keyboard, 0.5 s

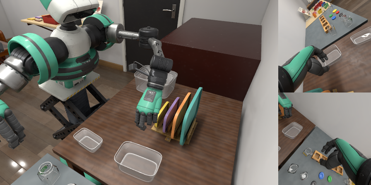R -293 311 265, 1 100 -1, 87 -1 -49, 24, tips 15 27 124, 24 66 125, 6 66 125, -10 40 66, -21 39 59. L 17 466 464, 0 100 2, 42 -2 91, 19, tips 15 -30 124, 24 -64 125, 6 -63 125, -10 -40 66, -21 -40 59. Base. Camera 1427, 0 58 81, 100 0 0

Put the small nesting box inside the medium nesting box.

L> a9 f35 s36 k1 q1 j1
